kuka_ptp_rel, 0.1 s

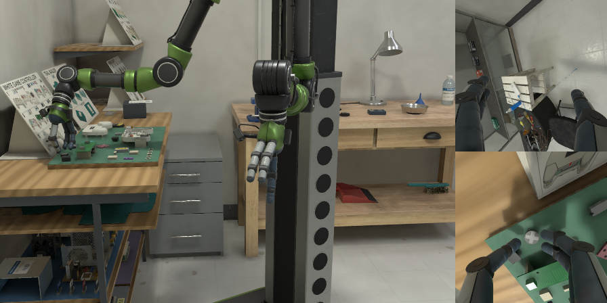R joints 30 20 73 38 -80 106, 573 -425 54, 0 -1 -100, -74 -67 1, 31, tips 0 -25 146, 12 24 147, -12 23 147. L joints 43 -13 123 -1 -114 -1, 346 470 131, 43 40 -81, -60 -54 -59, 126, tips 0 75 145, 12 -74 147, -12 -74 147. Torso joints 751. Base. Camera 905 1298 474, -48 -84 -26, -87 50 -1

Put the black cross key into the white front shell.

R: PTP_REL {A1 0.10, A2 0.19, A3 -0.54, A4 0.30, A5 -0.16, A6 -0.31}
R: GRIP(31.2)
